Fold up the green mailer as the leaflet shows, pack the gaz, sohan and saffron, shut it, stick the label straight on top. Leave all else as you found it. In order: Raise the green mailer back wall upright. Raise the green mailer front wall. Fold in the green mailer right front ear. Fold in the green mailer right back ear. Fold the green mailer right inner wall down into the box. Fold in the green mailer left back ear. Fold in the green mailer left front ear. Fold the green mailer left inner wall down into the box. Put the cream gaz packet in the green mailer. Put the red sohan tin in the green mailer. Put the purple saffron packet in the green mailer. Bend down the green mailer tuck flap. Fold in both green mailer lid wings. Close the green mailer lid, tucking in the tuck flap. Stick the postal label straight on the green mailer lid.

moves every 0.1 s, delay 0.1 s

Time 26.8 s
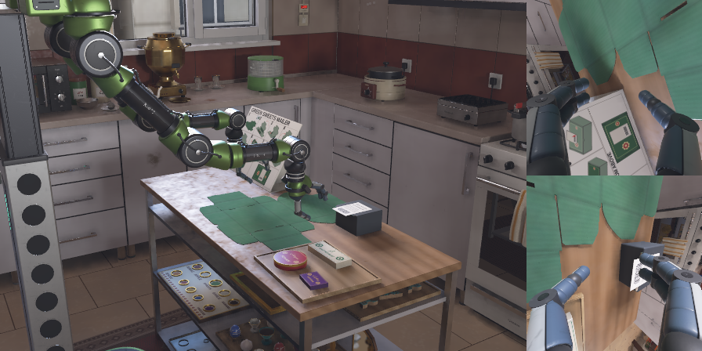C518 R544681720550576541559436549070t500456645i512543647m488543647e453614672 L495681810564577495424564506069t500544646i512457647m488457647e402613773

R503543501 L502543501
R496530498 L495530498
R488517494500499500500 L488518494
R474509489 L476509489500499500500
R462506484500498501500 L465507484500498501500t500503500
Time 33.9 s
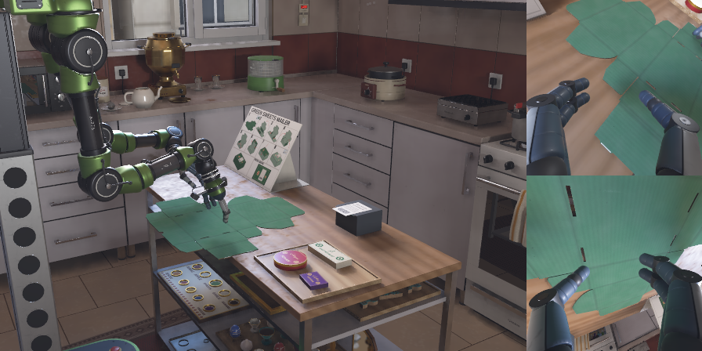C518 R461686726503591541438470572070t500456646i512543647m488543647e386637662 L438685797565565460464481409070t500545646i512457647m488457647e353632778

R478504520489462493500 L508502491463489509500
R478504520489462493500 L507502493473492506500
R478504520489463493500
R478504520488463493500 L503503499493498501500
R477504520488463493500
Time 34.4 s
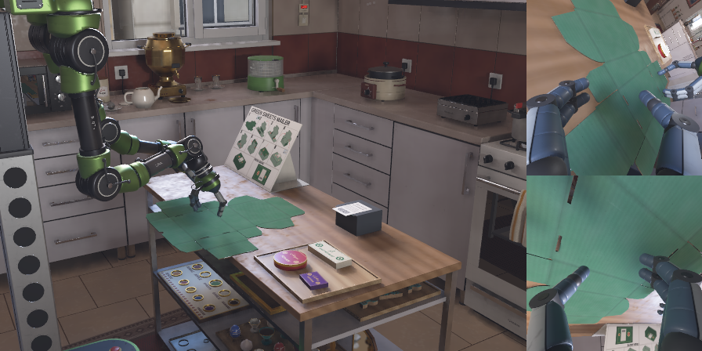C518 R451686734495597524406488531070t500456646i512543647m488543647e385637662 L440684793565551444480440422070t500545646i512457647m488457647e357629784

R477504521489463493500 L502503501
R477504521489463493500
R478504521489463493500
R479504520489464493500
R485504514492474495500
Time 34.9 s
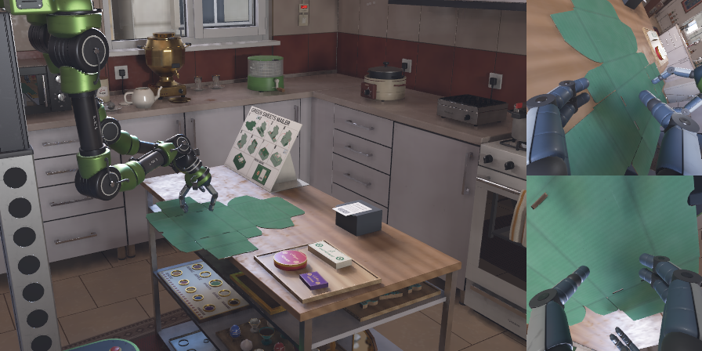C518 R442687741498600506401498483070t500456646i512543647m488543647e385637663 L440684793565550443480439423070t500545646i512457647m488457647e358629785

R491503508
hold
R500502501500498500500
hold
hold
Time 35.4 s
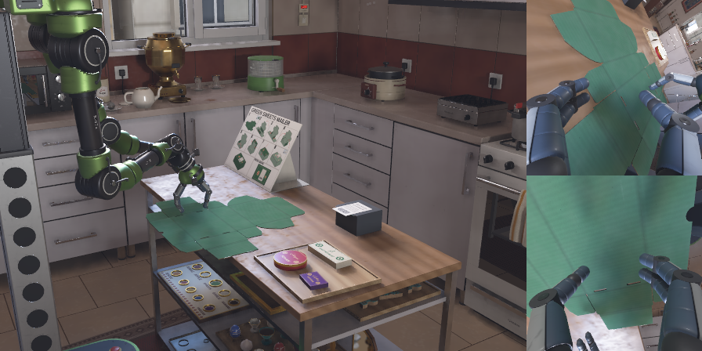C518 R438688744501600500406501466070t500456646i512543647m488543647e385637664 L440684793565550443480439423070t500545646i512457647m488457647e358629785

R505519497 L504510499
R507535495 L507516497500501500500
R507541494500501501500 L509522495
R505535496500501500500 L510524494
R502522498503500496500 L509519496500501500500
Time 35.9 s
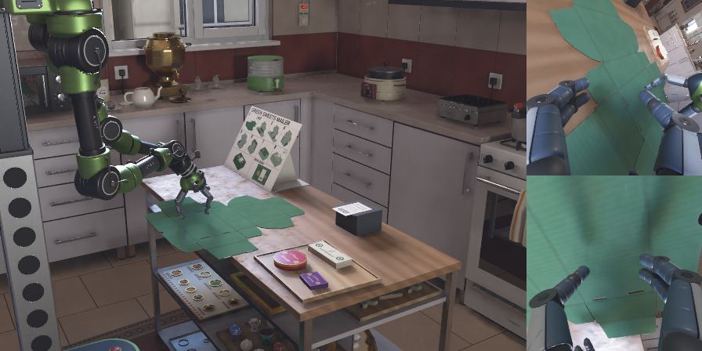C518 R440696743500600500406500466070t500456646i512543647m488543647e385637663 L442687792565550443479439424070t500545646i512457647m488457647e361627787

R500511499505500491500 L506513498
R498507498508500487500
R497507498508500485500i500499500
R498508498509500484500
R498508498509500484500 L505505501
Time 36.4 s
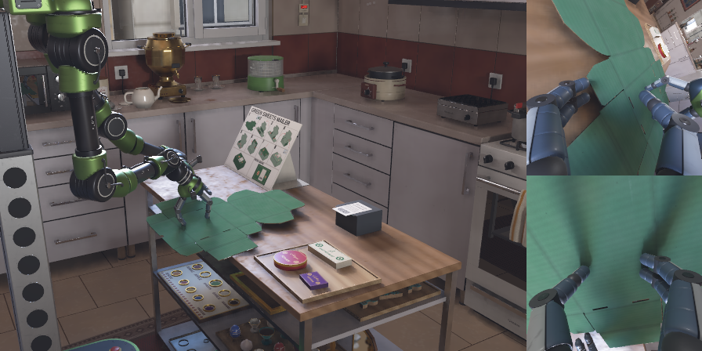C518 R440698742513599507407515467071t500456645i512543646m488544646e381637657 L443690791565550442479439424070t500545646i512457647m488457647e363626789

R498508498509500484500 L510505491
R499508498509500485500 L517505480
R500509499506500489500i500499501m500499501 L522505470
R501509500504500493500 L524504466
L524504465
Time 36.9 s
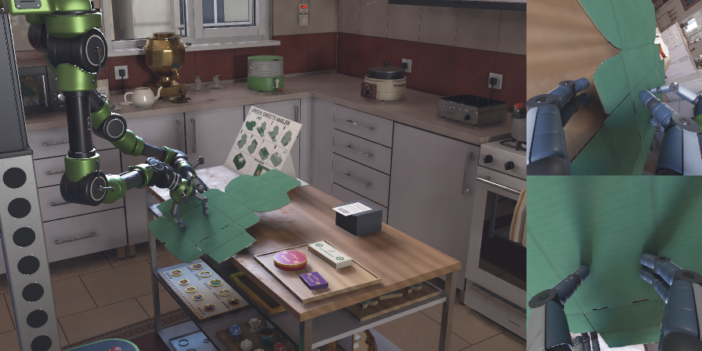C518 R439698742531594518411535469071t500456645i512543646m488543646e378636649 L446690784565550442479439424070t500545646i512457647m488457647e364627784

Ri500499501m500499501 L525504464
R503509501 L525505464
R503509501499500500500 L524504466
R505509502497500505500i500498501m500498501 L519504474
R506509503494500510500 Li500502500
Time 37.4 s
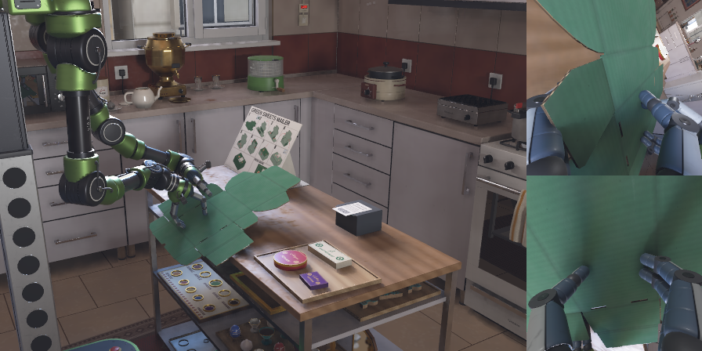C518 R438698742532593518412536470071t500456645i512544646m488543646e378636649 L454690772565550442479439424071t500545646i512455647m488457647e365628779

R507509503492500514500
R507510503490500516500 Li500501500
R507511503490500517500t500500501i500497501
R506512503490500518500 L503505502501501499500
R506514502490500518500i500496500 L501505502506506493500
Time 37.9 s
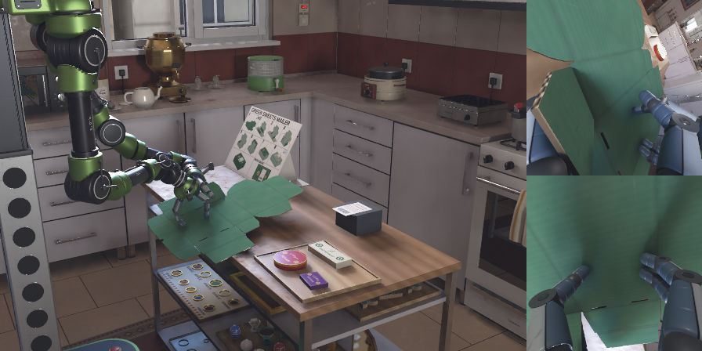C518 R440698742514599508407516467071t500457645i512545647m488544647e382637658 L456690767565550442479439424071t500545646i512455647m488457647e365628778

R505515502490500518500 L499505503512511486500i500504500
R503515501492500514500t500498501i500495500m500497500 L497505505517515480500i500507500
R501515500494500510500i500497500 L497505505520517477500
Rt500497501m500496500 L495505504521518477500i500509499
Rt500496501 L495505504521519477500i500510499
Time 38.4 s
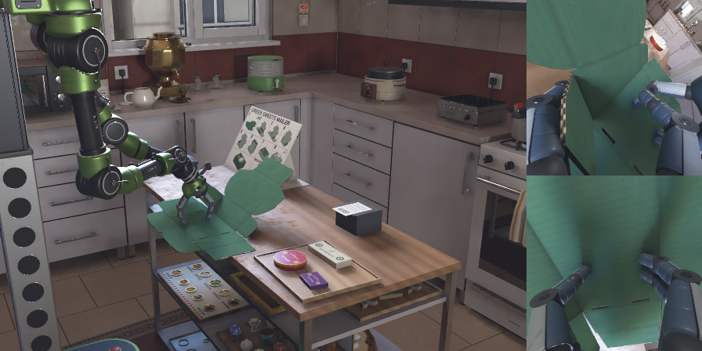C518 R441698743499600499406498466068t500458645i512542647m488544647e386637665 L454691768565546440456458420073t500545646i512452647m488457647e368627780

L494505504521518477500i500510499
Rt500495502i500499500 L493505503521518476500
L491506503522518476500i500508500
Rt500495502i500500499 L490505503523517477500
Ri500501500 L489505501524515477500
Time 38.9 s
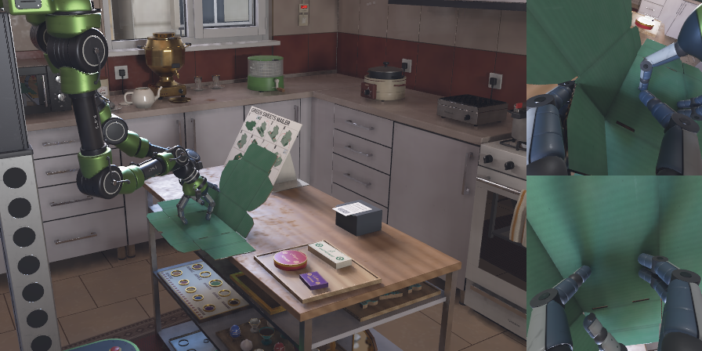C518 R441698743499600499406499467067t500458646i512541647m488542647e386637665 L450691769565542437431498428070t500545646i512457646m488457647e365628778

Rt500494501i500502500 L488506499525512477500
Rt500493501 L486507495527508478500
Rm500498500 L486508493526504479500
Rt500492501i500501500 L489506493520502485500
Rm500499500 Li500505500
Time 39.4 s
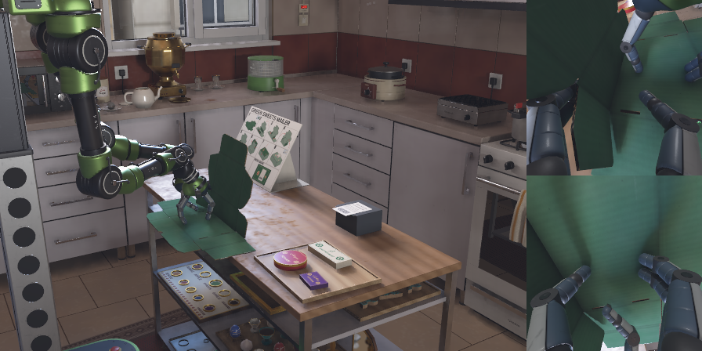C518 R441698743499600499406499467067t500458646i512542647m488542647e385637665 L446692768569543441427537442070t500545646i512458647m488457647e355633771

L500503497506500496500
hold
Rt500492501m500501500
hold
Li500505499
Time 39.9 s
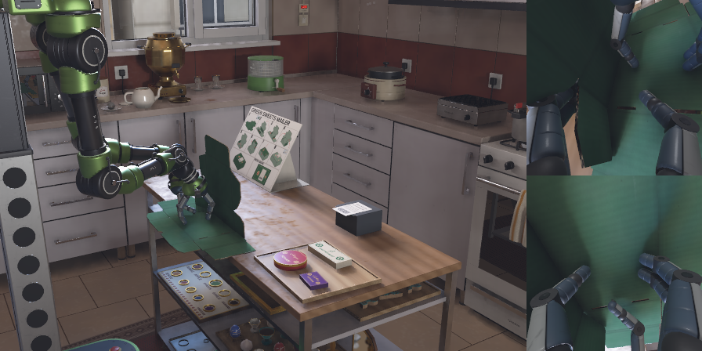C518 R441698743499600499406499467068t500457646i512543647m488541647e385637665 L443693767572542445431548446070t500545646i512458647m488457647e349635768

Rm500501500 L506503497502503500500
Rt500491501m500502500 L508504497502504500500i500504499
L508509497
R500512499t500491500 L506513497503503501500
R500499499m500502500 L504513496
R500487499i500501500m500502500 L503512497
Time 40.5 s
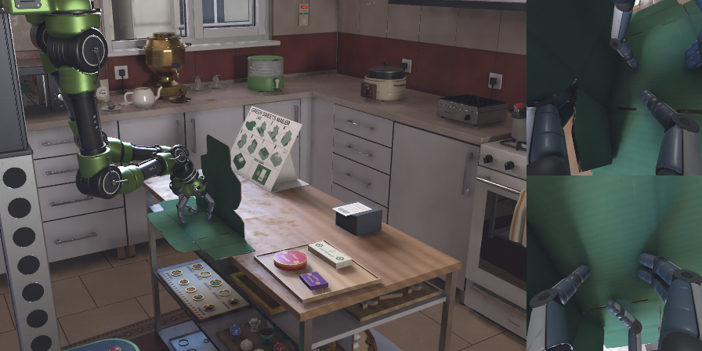C518 R440698743499600499406499467070t500455646i512542647m488542646e385637665 L445694767571541443430549448070t500543645i512456646m488457647e352634769

R502485500m500501500
R502486501t500502500 Li500507501
Rt500507500 Lt500504501
R501499500
Lt500505501i500508501
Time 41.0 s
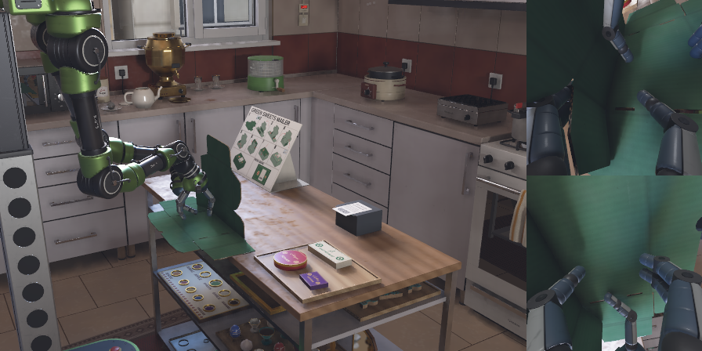C518 R440694742496600498406495466074t500453646i512543647m488543646e386637665 L445694767570542442428548449068t500541645i512456646m488457647e352634769

Rt500502500
R501502501500502501500t500504500i500496500m500496500 Lt500506500i500508500
R497500500503511505500t500512500i500488500m500488500 Lt500506500
R492498500507523510500t500512500i500488500m500488500 Lt500507500
R487497499510532514500t500512500i500488500m500488500
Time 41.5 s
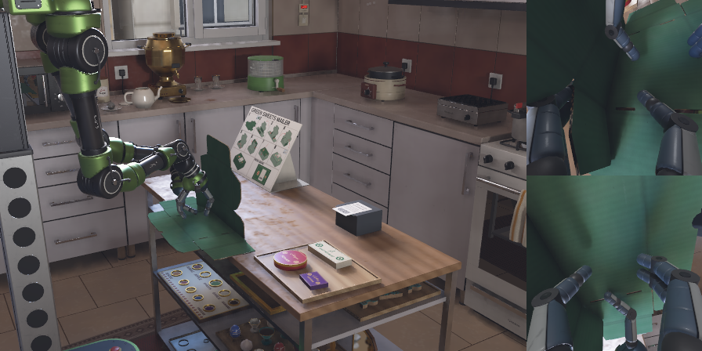C518 R439693743492600501404492475054t500464646i512535647m488535647e386637665 L445694767570543442428548449068t500542645i512457647m488457647e352634769

R485496499512537516500t500512500i500488500m500488500 Lt500507500
R484495499512538516500t500506498i500495499m500496499
R484495499512539516500t500503500i500497500m500498500 Lt500508500
R484495499512539517500t500504499i500497499m500498499 Li500507500
R483496498512539517500t500511497i500492498m500491498
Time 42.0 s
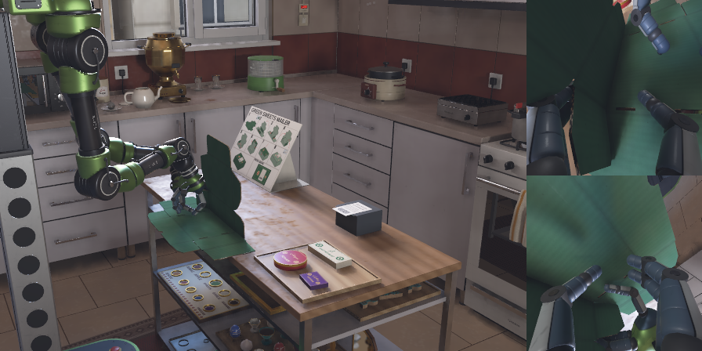C518 R432691743479595522405475516036t500473645i512526646m488527646e385637663 L445694767570542442428548449068t500542645i512457647m488457647e352634769

R483496498512539517500t500501500i500499500m500499500 Lt500509501
R483496499512538517500t500506498i500495499m500495499
R482496499512538517500t500496502i500502501m500501501
R482496499512538517500 Lt500509500i500507499
R482497498512538516500
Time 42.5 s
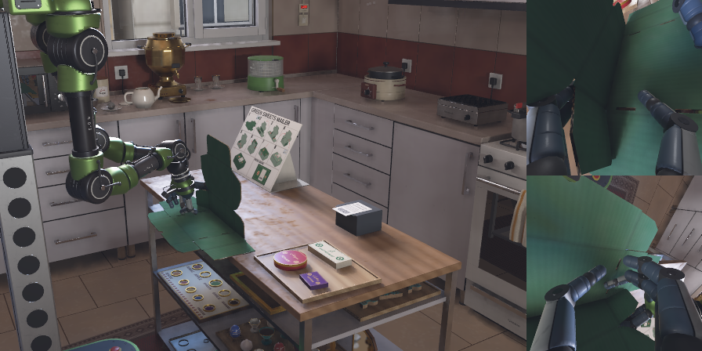C518 R424688743478583552436448556027t500478645i512522646m488522646e379637655 L445694767570543442428548449068t500543646i512457647m488457647e352634770

R481497498512537516500m500501501 Lt500510500
R480498498512536515500
R479499498513534514500
R477501497513533513500 Lt500510500i500506500
R475503496513531512500
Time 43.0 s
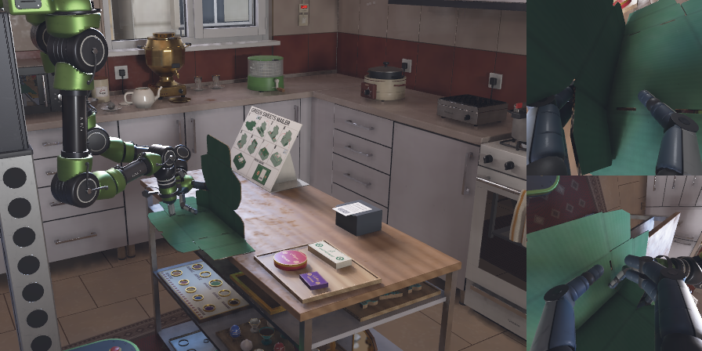C518 R417686742492571570474430567030t500476645i512523646m488523647e374636647 L445694767569543442428548449069t500543646i512458647m488457647e352634770

R472506495514529510500 Lt500511500
R468509495514527508500 Li500505500
R463515493515525504500
R460521491515523502500
R465534491514518500500
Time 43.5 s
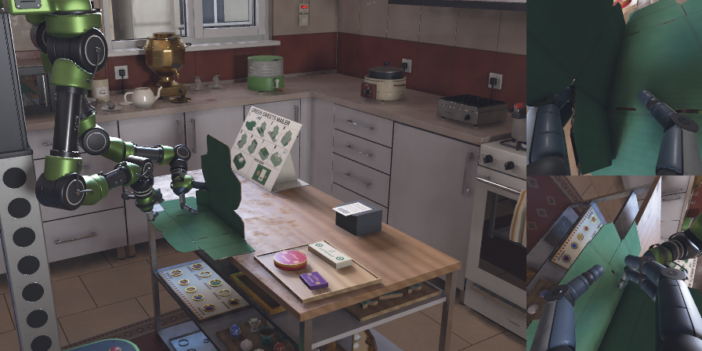C518 R403689741517555582508417555030t500476645i512523646m488523647e371630627 L445694767570543442428548449069t500543646i512458647m488457647e352634770

R478543494511512500500 Lt500512500
R503539504
R524525514
R532502517501501501500 Lt500512499i500505499
R528484514
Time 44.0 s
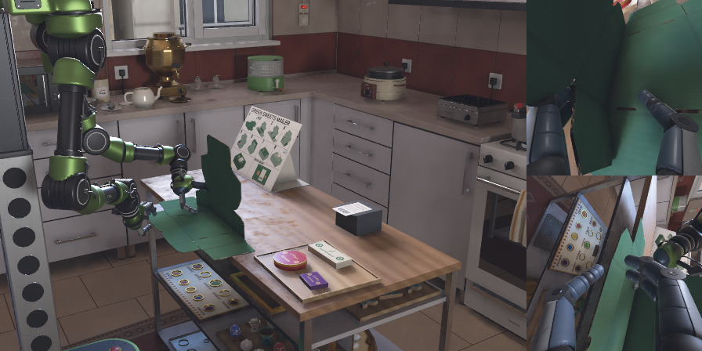C518 R403700742526547585513412545030t500476645i512523646m488523647e374630626 L445694767569543442428548449069t500543646i512458647m488457647e353634770

R522471511499500501500 Lt500512499i500504499
R519464510498500500500
R523465512498500500500 L501511498t500512500
R528467515497500500500t500505499 Li500504500
R534475519496500501500t500507499
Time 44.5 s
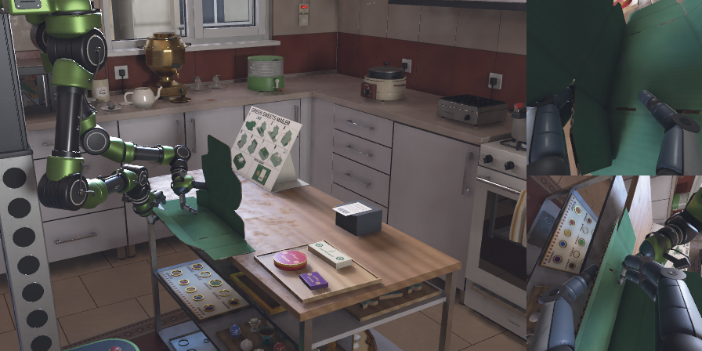C518 R410688746525549583514413547035t500471646i512523646m488523647e371632631 L445694767570543442429548449069t500543645i512458646m488457647e353634770

R538484522493500502500 Lt500513500
R539494524489500503500t500507499
R538503524486500504500t500507498
R535510523484500504500
R530513520485501504500t500507498
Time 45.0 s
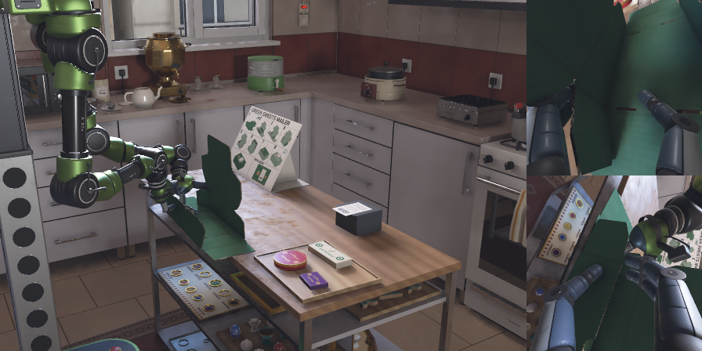C518 R422684753523560577518420557031t500475645i512523646m488523647e374635644 L445694767570543442429548449069t500544645i512458646m488457647e353634770

R513506509494501501500 Lt500513500i500503500
R495498497504500498500t500502500
R480493486512500496500t500500501
R471493480516500495500t500498501 Lt500513500
R467495478515500495500t500496501
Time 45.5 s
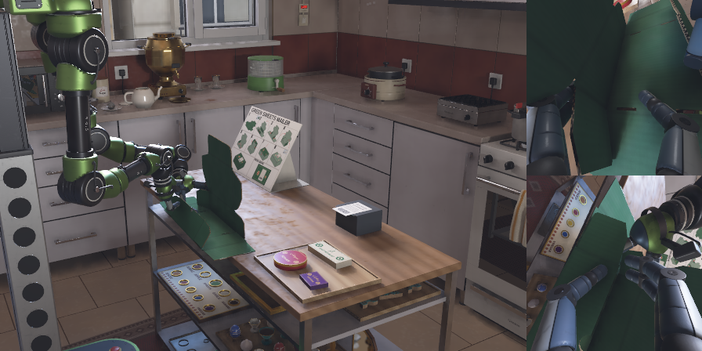C518 R423684754523561576518421558025t500482644i512523646m488523647e377636649 L445694767570542442428548449069t500544645i512457647m488457647e353634770

R466497475511498497500t500496501 Lt500514500i500503500
R467498467504492499500t500496501
R471499457498486501500t500497501
R483502447493481501500
R496505440491478501500t500499500
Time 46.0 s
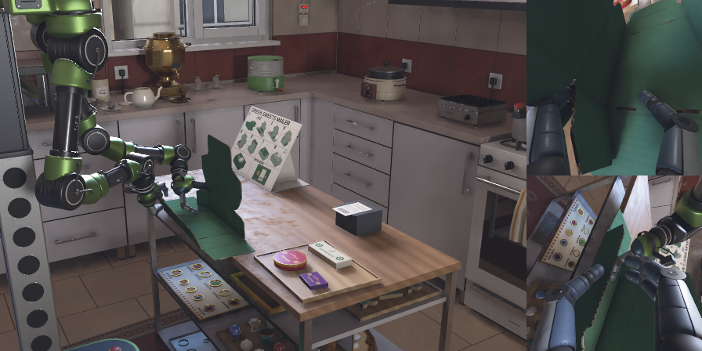C518 R409682739516554583510416553030t500476646i512523646m488523647e366630628 L445694767570543442428548449069t500544646i512458647m488457647e353634770

R512508436490476500500
R523510434490476500500 Li500502500
R530512432490476500500 Lt500515500
R532513433490477500500
R525511449493482501500
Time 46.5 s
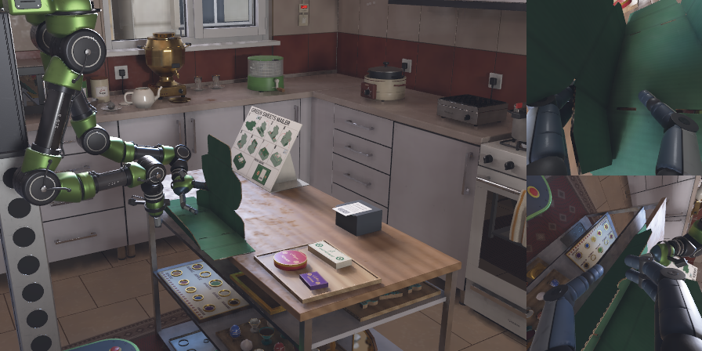C518 R414685716493563577493422563031t500476645i512523646m488523647e352628635 L445694767570543442428548449069t500544646i512457647m488457647e353634770

R516508469495489501500 Lt500515499
Li500502499
hold
hold
R502502500
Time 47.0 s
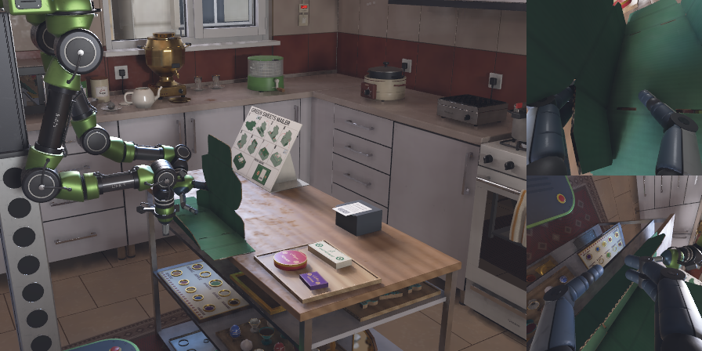C518 R419687706483567573485426565031t500476645i512523646m488523647e350630646 L445694767569543442428548449069t500544646i512457647m488457647e353634770

R503502499500499500500
R510504492499493499500
R518507483497486498500
R525510475496479498500 Lt500515498i500502500
R529511471495476498500
R530512469494475498500 Lt500516498
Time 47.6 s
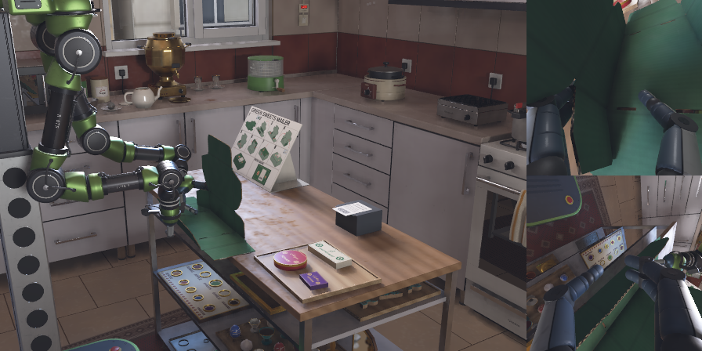C518 R423688702476568569477427564031t500476645i512523646m488523647e354632650 L445694767569543442428548449069t500544646i512457647m488457647e353634770

R530512468494475498500
R532511464495478498500
R535510460496482498500 Lt500515499
R539508467497490499500
R543506480498499499500 Li500501500
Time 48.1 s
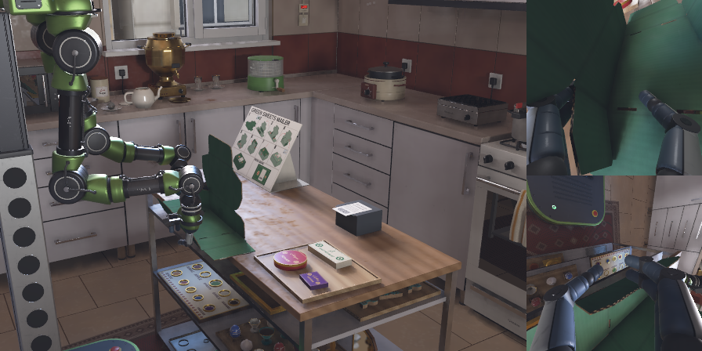C518 R434692688459573555455432558031t500476645i512523646m488523647e367636657 L446694767570542442429548449070t500544645i512457647m488457647e353634770

R544504497499506500500
R544503511499511500500 Lt500515500
R539502523499513500500m500499500
R533502531499515500500
R524502538499513499500
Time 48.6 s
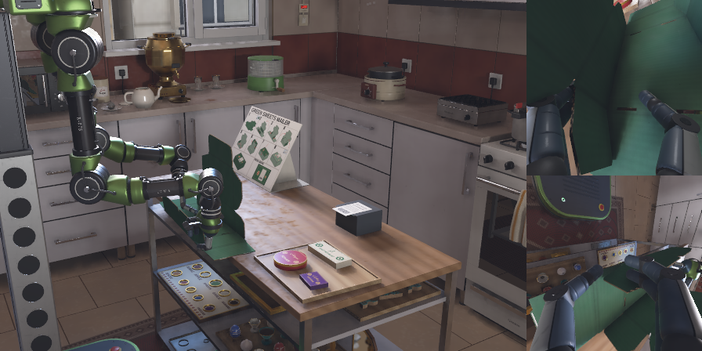C518 R451693687463574556459433562031t500476645i512523646m488523647e383637660 L445694767570542442428548449070t500544645i512457647m488457647e353634770

R515502543499510499500m500499500
R503503542493506496500
R493504538487504493500
R481505532482502490500m500501500
R473506527480501489500
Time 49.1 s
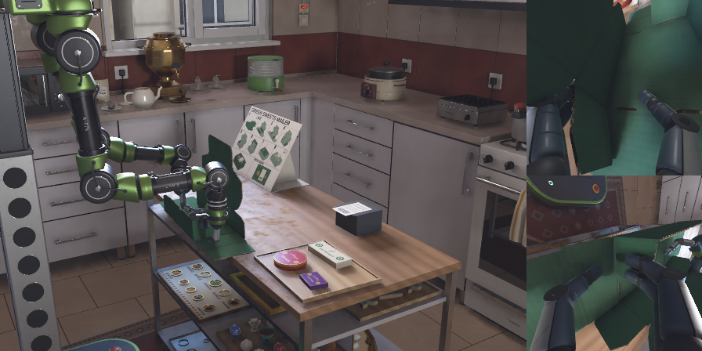C518 R454693702473580553464440572029t500476645i512522646m488522647e384637660 L445694767570543442428547449070t500544645i512457647m488457647e353634770

R467505520484500491500i500501501m500501500 Li500502499
R466504514489500494500
R474503508i500502501
R487503504
R506503499501500501500i500502501 Li500502500
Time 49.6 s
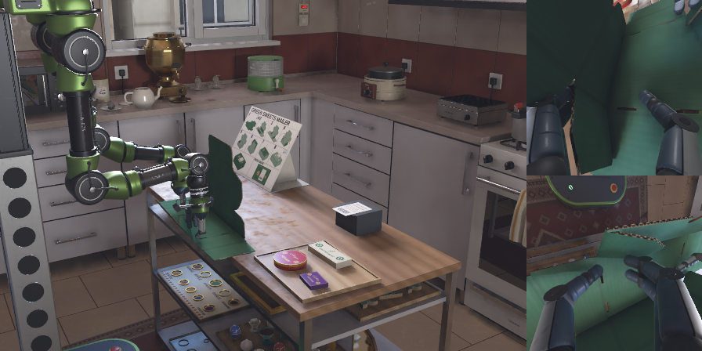C518 R442694708482591538459458581030t500476645i512522647m488523647e377637656 L445694767569543442428547449070t500544646i512457646m488457647e353634770

R523502495503500502500i500502501
R533501490508500505500 Lt500516499
R536500485514500508500i500501500
R535499478518501510500
R534498473520502510500i500500499
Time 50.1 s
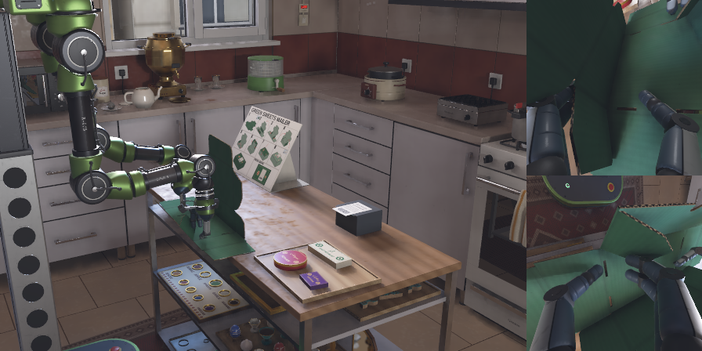C518 R449694706478587544461451578031t500476645i512524647m488523647e381637659 L445694767569543442428547449070t500544645i512457647m488457647e353634770

R541498468516507507500i500499499
R550497464510513504500
R560498466505518501500
R565498470501520500500
R551499480500516500500
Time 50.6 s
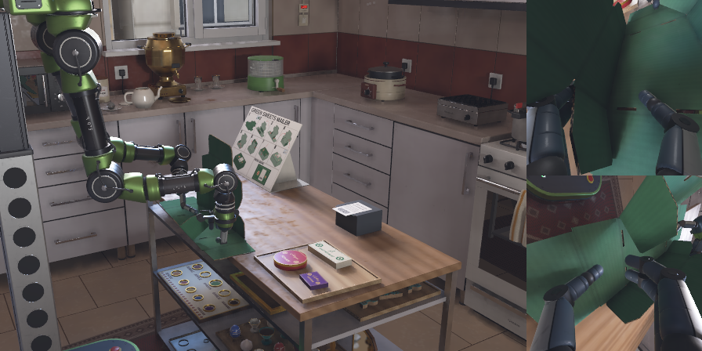C518 R468692694478574563476433570030t500476645i512523646m488523647e396636661 L445694767570543442428547449070t500544645i512457647m488457647e353634770

R532500489
hold
hold
hold
hold
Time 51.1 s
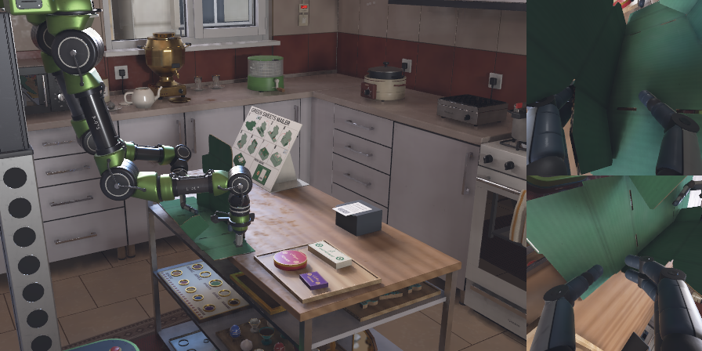C518 R478691690485574565484433572030t500476645i512523646m488523647e401635661 L445694767570543442428547449070t500544645i512457647m488457647e353634770

R523502509500507500500
R543501518500512500500
R556501529500514500500
R554502536
R536504535500499500500
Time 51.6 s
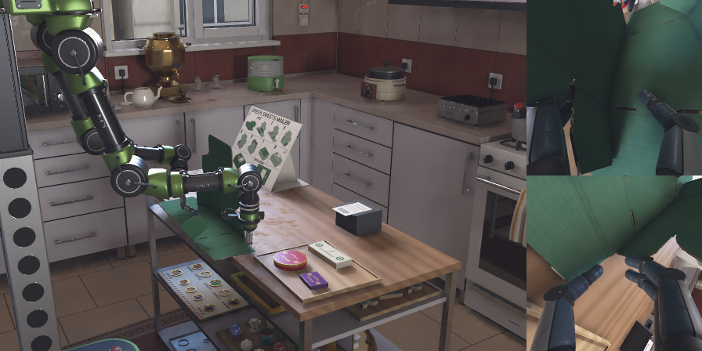C518 R491691696493574567493433574030t500476645i512523646m488523647e412632663 L445694767569543442428547449070t500544645i512457647m488457647e353634770

R518505532500488499500 Lt500516499
R502506527500480500500
R495506525500476500500
R491506519500476500500
R488506512500478500500 Li500503500
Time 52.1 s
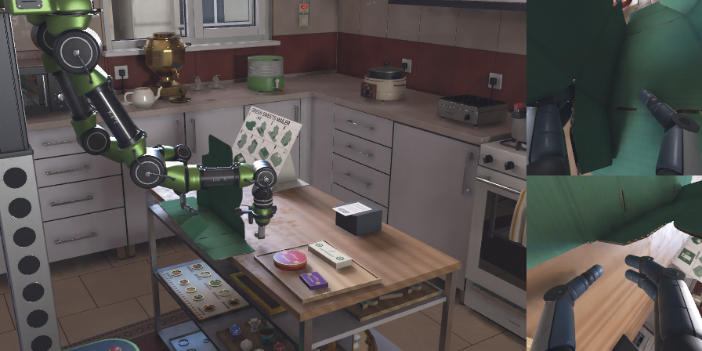C518 R493692707478574564476433570030t500476645i512523646m488523647e421628668 L445694767569543442428547449070t500544645i512457647m488457647e353634770

R483505498500484500500
R477504485
R469504480
R463503484
R459503495 Li500502500
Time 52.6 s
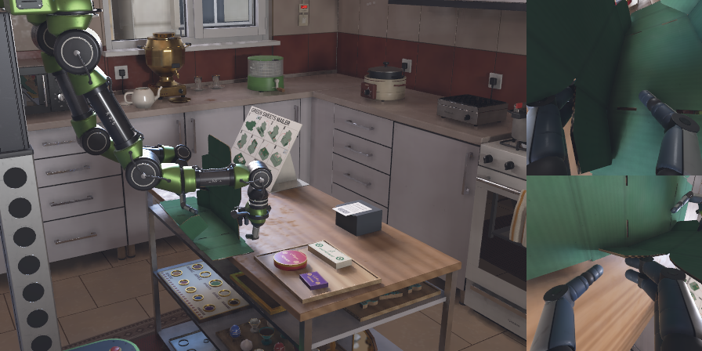C518 R483692703470574560467433566030t500476645i512523646m488523647e414631666 L445694766569543442428548449070t500544645i512458647m488457647e352634769

R459503506500500500500 Li500501500
R462503518500502500500
R466503527500505500500
R473503534500510500500
R480503539500513500500 Li500500499
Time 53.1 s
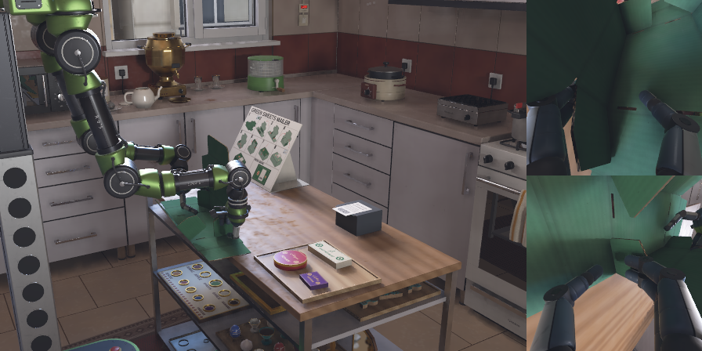C518 R470692708472575561468433567030t500476645i512522646m488522647e401635665 L445694766569543442428548449070t500545645i512458647m488457647e352634769

R491502541500515500500m500502500
R500502539500514500500
R504502529 Li500501500
R504503515m500503500 Lt500515500
R501503496500498501500
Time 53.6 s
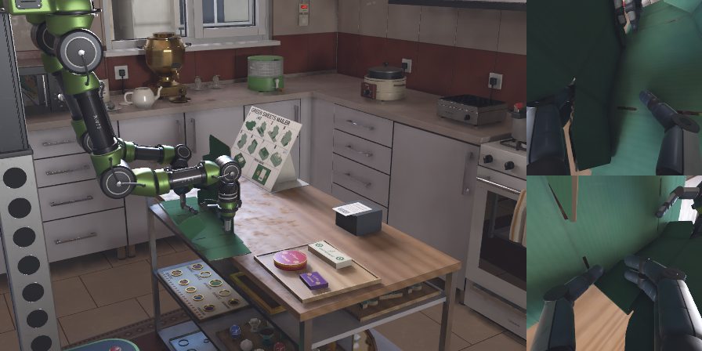C518 R466692721483575564480433572030t500476645i512523646m488522646e397636666 L446694767569543442428547449072t500545646i512456647m488457647e353634770

R499502481500493501500m500503501
R501502470500489501500 Lt500508500
R505502465500487500500 Lt500498500i500503500m500503500
R510502462500487500500 Lt500493499i500506500m500506500
R513500458500488500500
